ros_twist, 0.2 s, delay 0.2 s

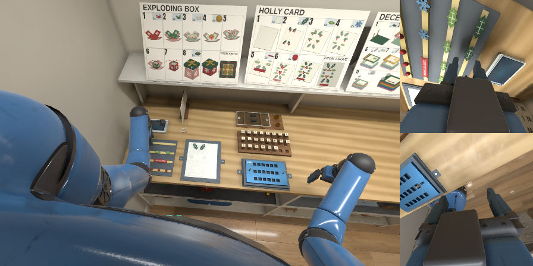R 521 -367 117, 0 0 -100, 0 -100 0, 94. L 456 467 43, 0 0 -100, 89 45 0, 38. Base. Head 23 58. Camera 94 27 919, 49 21 -85, 39 -92 0

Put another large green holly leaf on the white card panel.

right_twist: {linear: {x: 0.000, y: 0.000, z: 0.000}, angular: {x: 0.00, y: 0.00, z: 0.00}}
right_gripper: {position: 0.094}
left_twist: {linear: {x: -0.001, y: 0.004, z: -0.002}, angular: {x: 0.00, y: 0.00, z: 0.02}}
left_gripper: {position: 0.038}
cmd_vel: {linear: {x: 0.000, y: 0.000}, angular: {z: 0.00}}
head: {pan: 0.00, tilt: 0.00}
